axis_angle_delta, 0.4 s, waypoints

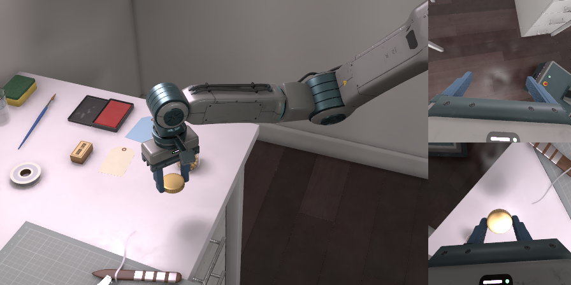R 572 -494 103, 0 -1 -100, 99 11 0, 50. L 706 287 165, 16 -40 -90, -86 -50 7, 110. Camera 887 389 1065, -31 -67 -67, -90 43 0

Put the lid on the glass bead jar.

right position: -6.4 -9.1 2.7; rotation: 0.01 0.00 1.00 33.9; gripper: 4.0
left position: 0.0 0.0 0.0; rotation: 0.26 -0.93 0.25 0.1
